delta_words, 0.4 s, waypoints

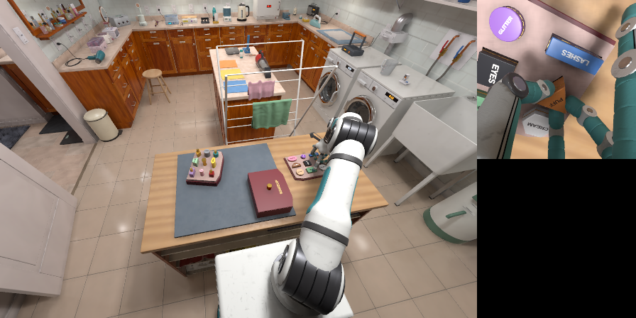R 469 796 690, 1 100 4, 96 0 -27, 18, tips 0 -17 146, 96 -31 142, 9 13 147, -11 15 146, -91 -30 144. Base. Camera 840, 0 76 65, 100 0 0

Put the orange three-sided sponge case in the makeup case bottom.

R left 1 down 2 near 2 tipaway 0 close 15t500513493i504499497m488489491r511491493l502500501 B500500500
